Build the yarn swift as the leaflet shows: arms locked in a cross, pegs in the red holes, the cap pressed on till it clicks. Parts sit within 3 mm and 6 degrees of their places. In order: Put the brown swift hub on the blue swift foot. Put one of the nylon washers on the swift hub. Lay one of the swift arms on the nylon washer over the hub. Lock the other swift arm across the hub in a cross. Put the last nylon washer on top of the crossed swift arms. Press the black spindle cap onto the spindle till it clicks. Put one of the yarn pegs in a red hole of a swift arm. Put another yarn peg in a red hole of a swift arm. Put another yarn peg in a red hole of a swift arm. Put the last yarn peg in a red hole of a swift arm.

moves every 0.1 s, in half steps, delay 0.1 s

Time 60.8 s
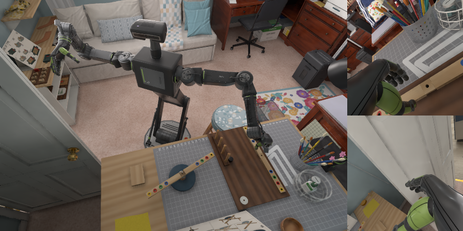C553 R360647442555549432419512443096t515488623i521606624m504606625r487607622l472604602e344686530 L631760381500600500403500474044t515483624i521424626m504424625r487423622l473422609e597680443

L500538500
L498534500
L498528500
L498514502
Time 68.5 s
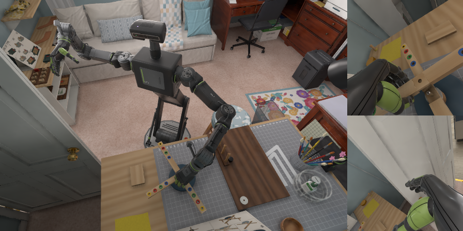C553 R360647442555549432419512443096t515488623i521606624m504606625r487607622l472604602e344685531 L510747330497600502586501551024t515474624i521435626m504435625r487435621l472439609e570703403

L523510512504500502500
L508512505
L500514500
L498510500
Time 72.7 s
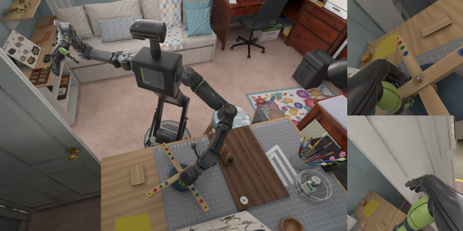C553 R360647442555549432419512443096t515488623i521606624m504606625r487607622l472604602e344685531 L514756332495600503586502551024t515474624i521435625m503435625r487436621l472439609e573706406

hold
L502500502
L502502502502500502500
L502504500
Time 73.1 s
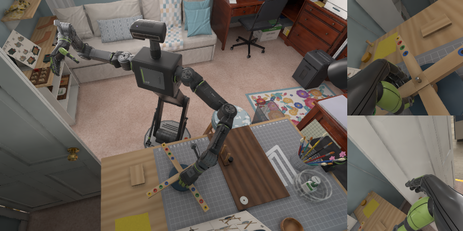C553 R360647442555549432419512443096t515488623i521606624m504606625r487607622l472604602e344685531 L514757332495600503586503551024t515474624i521435625m503435625r487435621l472439609e573706406

L502504500504500502500t500475492i500515495m501507498r500503499
Lt500491498i500505499m500502499r500501500
L502500502t500501500i500499500m500499500r500499500l500499500
Lt500503500i499497500m500497500r500497500l500496500
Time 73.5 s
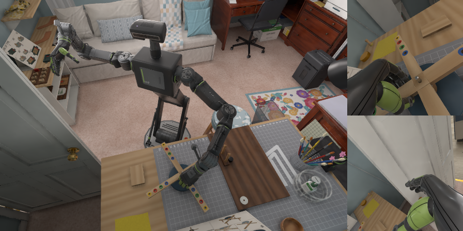C553 R360647442555549432419512443096t515488623i521606624m504606625r487607622l472604602e344685531 L514758332494600505586503551026t515475624i521435626m504435625r487435622l472439609e572706406

Lt499505500i500495500m500495500r500495500l500494500
Lt500510500i500489500m500489500r500489500l500484500
Lt500507500i500491500m500492500
Lt500503500i500495500l500490500
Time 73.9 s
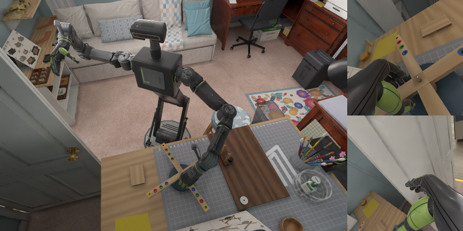C553 R360647442555549432419512443096t515488623i521606624m504606625r487607622l472604602e344685530 L514758332494600505586503551042t515483625i521426626m503426625r487427622l472428609e572706406

Lt500499500
hold
L500496502
L500482502
L502468502e504484498
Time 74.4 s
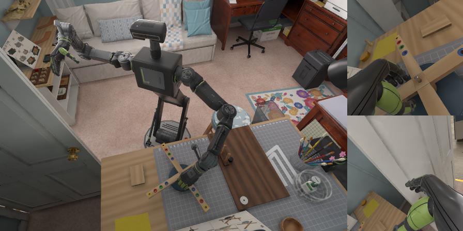C553 R360647442555549432419512443096t515488623i521606624m504606625r487607622l472604602e344685530 L514757332494600505586503551044t515483625i521423626m504424625r487423622l472422609e572706406

L502464500
L502470502
L502482502
hold
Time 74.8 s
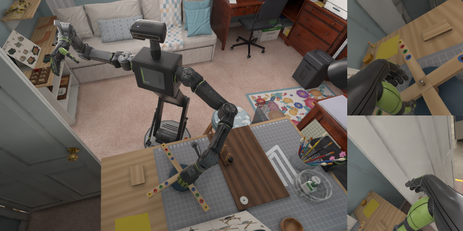C553 R360647442555549432419512443096t515488623i521606624m504606625r487607622l472604602e344686530 L514751332494600505586503551044t515483625i521423626m504424625r487423622l472422609e573703406

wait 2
Lt500501500i500499500
Lt500507501i499492501m501510495r500506498l501501500
Lt500517501i497481501m501523480r501522487l503516497
Lt500523499i495478499m502530462r502534468l506535481
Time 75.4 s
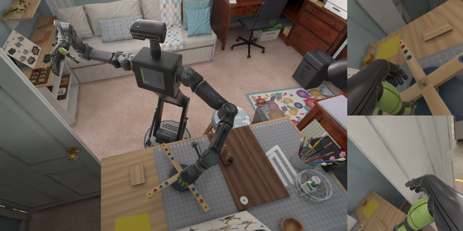C553 R360647442555549432419512443096t515488623i521606624m504606625r487607622l472604602e344686530 L514751332494600505586503551050t515490626i520414627m504436618r488432618l473426609e573703406

Lt500522498i495480497m502521459r502528453l506536463
Li497489497m501508475r502514463l504521457
Lm500502490l501506473
Lm500500494r500500496
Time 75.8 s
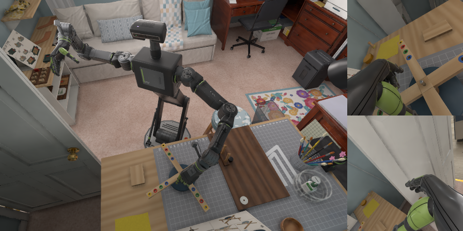C553 R360647442555549432419512443096t515488623i521606624m504606625r487607622l472604602e344686530 L514751332494600505586503551070t515511623i515395624m506456579r490460572l479462567e573703406

Lr500500498
Lr500500498l501500498
Lr500500498
Lr500500498
Lr500500498l500500499
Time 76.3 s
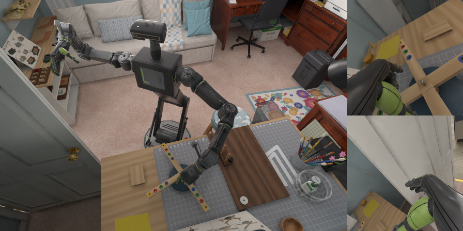C553 R360647442555549432419512443096t515488623i521606624m504606625r487607622l472604602e344686530 L514751332494600505586503551072t515512623i515394624m506456574r490460568l479462561e573703406

hold
Lr500499499l500499499
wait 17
L510498499500492500500t500485502i500509502
L521500496500484502500t500483500i500511502
L531502495502474504500t500485496i500513500
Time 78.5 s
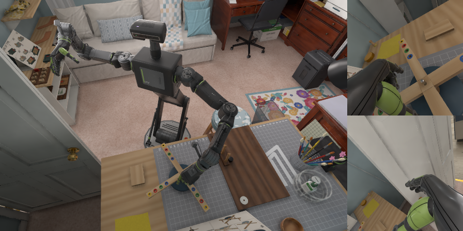C553 R360647442555549432419512443096t515488623i521606624m504606625r487607622l472604602e344686530 L516751331493600505583503556056t515500624i515403626m506456574r490460567l479461560e574703407

L539504494501468506500t500489490i500511494
L543504492503464506500t500495493i500511489
L543504492504462504500t500497494i500505492
L543506492502462504500t500497493i500503492
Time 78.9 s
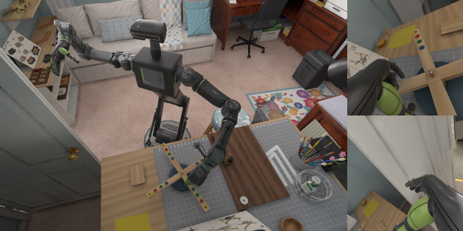C553 R360647442555549432419512443096t515488623i521606624m504606625r487607622l472604602e344686530 L523752330488599505568505573039t515490616i515417617m506456574r490460567l479461560e578702410

L543506492501462506500t500497498i500501501r500500499l500500499
L543504492501464506500t500491497i501508499m500500498r500500498l500500498
L543504492504464504500t500497499i500502499m501500500r500500499l500500499
L543504490504462504500t500494498i500506497m500500498r500500498l500500499
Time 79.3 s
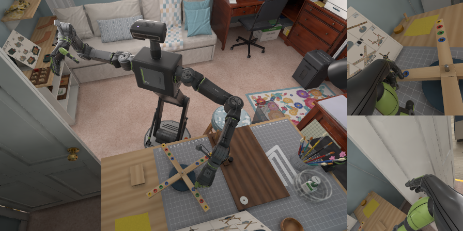C553 R360647442555549432419512443096t515488623i521606624m504606625r487607622l472604602e344686530 L532754328484599502546505589030t515484612i516422615m506456573r490460565l479461559e582700415

L543504492501462506500t501492498i501508497m500500497r500500497l500500497
L543504492501462506500i501509498l501500497
L543504494502462504500t501495499i501505499m500500497r500500497l501499497
L543504492502462504500t499510500i499491499m500500504r500500502l500500502
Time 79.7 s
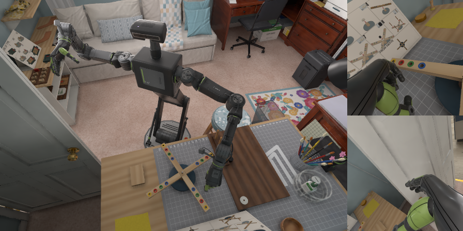C553 R360647442555549432419512443096t515488623i521606624m504606625r487607622l472604602e344686530 L543755325479598499515504599017t516476609i516430611m506456570r490460562l479461556e585698419

L541504492503464506500t499511500r500499503l500500502
L543504492503464506500
L543506492502462504500r500500502l500500502
L543506494500462504500
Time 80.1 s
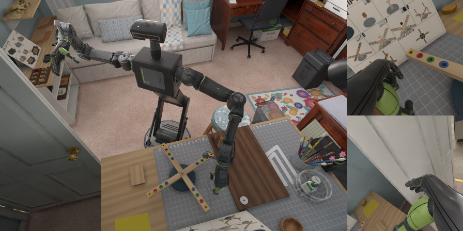C553 R360647442555549432419512443096t515488623i521606624m504606625r487607622l472604602e344686530 L552757323476597494487502599033t515486609i515420611m506456574r490459565l479461558e586697420

L541504494499462506500
L541504494497462506500
L541504494496462504500
L541504494496462504500
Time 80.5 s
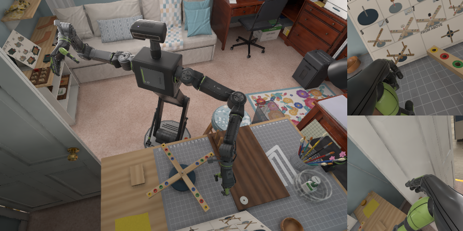C553 R360647442555549432419512443096t515488623i521606624m504606625r487607622l472604602e344686530 L561758321475596486460503592033t515486609i515420611m506456574r490460566l479461559e587697421

L541504492496462504500
L541504492496462504500
L541506494496462504500
L541506494496464504500
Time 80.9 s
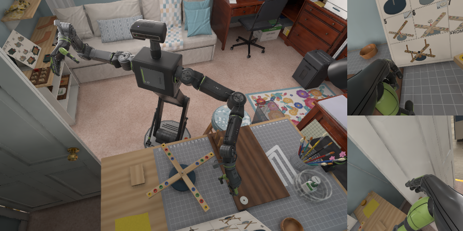C553 R360647442555549432419512443096t515488623i521606624m504606625r487607622l472604602e344686530 L570760319478595476436504577033t515486609i515420611m506456574r490460566l479461559e587698421

L539504494495464506500e495502493
L539504494495462506500e491502487
L541504494496462504500
L541506494496462504500
